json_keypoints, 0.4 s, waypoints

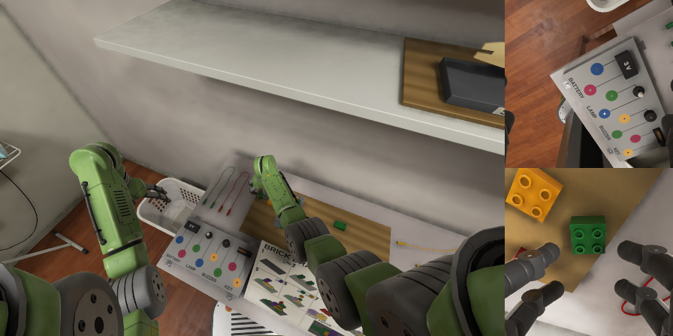R 589 -74 57, 19 1 -98, -5 100 0, 45, tips 18 -30 146, 18 31 146, -18 30 147, -18 -30 147. L 410 338 283, 0 0 -100, 54 -84 0, 126, tips 18 74 147, 18 -74 147, -18 -74 147, -18 74 147. Base. Camera 106 -3 907, 58 -3 -81, -5 -100 0
{"right": {"points": [566.5, -74.7, 174.3, 591.1, -106.7, 56.7, 587.8, -41.4, 56.4], "thumb": [18.4, -30.5, 146.3], "index": [18.4, 31.0, 146.5], "middle": [-18.4, 30.2, 146.7], "ring": [-18.4, -30.2, 146.5]}, "left": {"points": [409.9, 338.3, 402.8, 449.1, 276.3, 283.0, 370.7, 399.6, 282.6], "thumb": [18.4, 74.0, 146.6], "index": [18.4, -74.1, 146.5], "middle": [-18.4, -74.1, 146.5], "ring": [-18.4, 74.1, 146.5]}, "base": [0.0, 0.0, 0.000]}

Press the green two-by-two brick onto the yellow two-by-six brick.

{"right": {"points": [567.4, -75.7, 157.8, 593.0, -106.9, 40.2, 589.6, -41.3, 40.4], "thumb": [18.4, -30.4, 145.8], "index": [18.4, 30.7, 146.5], "middle": [-18.4, 30.5, 146.8], "ring": [-18.4, -30.5, 146.6]}, "left": {"points": [410.0, 338.3, 402.6, 449.3, 276.3, 282.8, 370.9, 399.6, 282.4]}}
